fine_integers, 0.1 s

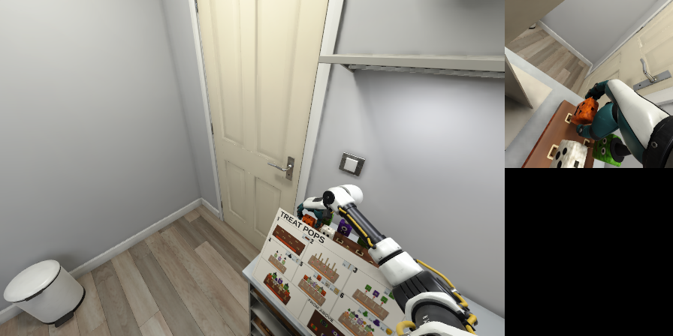R 475 -474 139, 0 0 -100, 92 39 0, 56, tips 15 11 124, 24 81 125, 6 82 126, -10 42 58, -22 41 53. Base. Head -23 33. Camera 73 -42 759, 77 -33 -55, -40 -92 0
47490,-47443,13877,17387,26140,43,5588,1495,1066,12423,2380,8141,12527,604,8166,12565,-988,4183,5793,-2189,4056,5277,0,0,0,-4090,5744

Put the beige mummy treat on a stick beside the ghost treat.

47495,-47433,13988,17388,26141,42,5636,1501,1111,12422,2377,8181,12526,600,8208,12567,-989,4107,6276,-2140,3981,5702,0,-1,2,-4087,5747
